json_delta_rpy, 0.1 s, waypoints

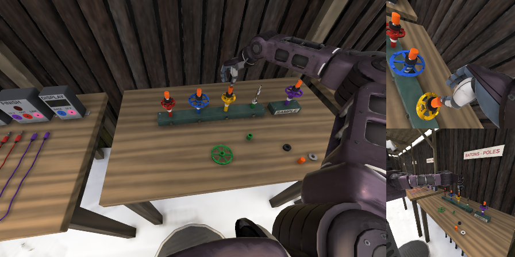R 588 -338 181, 0 0 -100, 97 24 0, 26, tips 13 19 105, 19 58 106, 6 58 105, -8 33 55, -18 33 50. Base. Camera 122 -28 562, 58 -20 -79, -33 -95 0

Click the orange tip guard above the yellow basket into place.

{"arm": {"position": {"x": -0.5, "y": -0.3, "z": -3.6}, "rotation": {"roll": 0.0, "pitch": -0.2, "yaw": -0.5}, "thumb": {"thumb_x": -0.9, "thumb_y": 0.7, "thumb_z": -0.3}, "index": {"index_x": 0.7, "index_y": 0.5, "index_z": 0.2}, "middle": {"middle_x": -0.2, "middle_y": 0.9, "middle_z": 0.2}, "ring": {"ring_x": 0.0, "ring_y": 0.0, "ring_z": -0.8}, "little": {"little_x": 0.2, "little_y": 0.0, "little_z": 0.2}}, "base": {"forward": -0.1, "left": 0.0, "turn_left": 0.0}}
